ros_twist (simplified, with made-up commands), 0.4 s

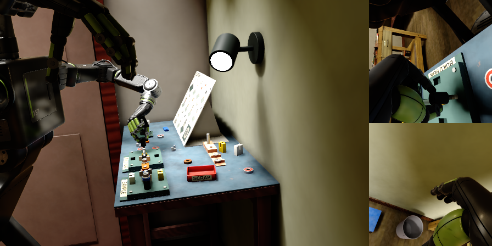R 442 -487 417, -1 0 -100, 100 0 -1, 96, tips 15 -12 123, 21 106 124, 4 106 125, -13 107 122, -28 104 102. L 337 261 75, 28 -42 -87, 83 56 0, 8, tips 15 -30 124, 16 -61 126, 7 -44 66, -10 -41 59, -21 -41 54. Base. Camera 613 -960 459, -8 96 -26, 99 6 -8

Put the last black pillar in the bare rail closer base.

right_twist: {linear: {x: 0.000, y: 0.000, z: 0.000}, angular: {x: 0.00, y: 0.00, z: 0.00}}
right_gripper: {position: 0.096}
right_thumb: {thumb_x: 0.000, thumb_y: 0.000, thumb_z: 0.000}
right_index: {index_x: 0.000, index_y: 0.000, index_z: 0.000}
right_middle: {middle_x: 0.000, middle_y: 0.000, middle_z: 0.000}
right_ring: {ring_x: 0.000, ring_y: 0.000, ring_z: 0.000}
right_little: {little_x: 0.000, little_y: 0.000, little_z: 0.000}
left_twist: {linear: {x: 0.000, y: -0.001, z: -0.023}, angular: {x: 0.00, y: 0.00, z: 0.00}}
left_gripper: {position: 0.000}
left_thumb: {thumb_x: 0.000, thumb_y: 0.000, thumb_z: 0.000}
left_index: {index_x: 0.000, index_y: 0.000, index_z: 0.000}
left_middle: {middle_x: 0.000, middle_y: 0.000, middle_z: 0.000}
left_ring: {ring_x: 0.000, ring_y: 0.000, ring_z: 0.000}
left_little: {little_x: 0.000, little_y: 0.000, little_z: 0.000}
cmd_vel: {linear: {x: 0.000, y: 0.000}, angular: {z: 0.000}}
